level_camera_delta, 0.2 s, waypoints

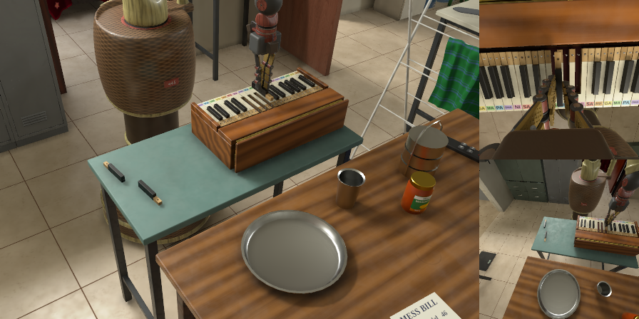R 107 801 1372, 0 100 -1, -82 -1 -58, 11. Base. Camera 975, 3 64 77, 100 -4 0

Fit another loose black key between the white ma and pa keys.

R509516504501500499489 B500501500
